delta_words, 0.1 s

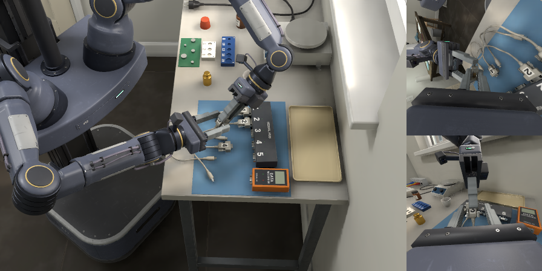R 10 1078 837, 87 14 47, 48 0 -88, 48. L 26 1074 847, -65 67 -35, 56 74 36, 15. Base. Camera 1189, -3 81 59, 100 3 0

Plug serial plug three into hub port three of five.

R right 0 tipaway 0 L right 0 tipnear 2 cw 2 tipright 1 close 15 B500500500
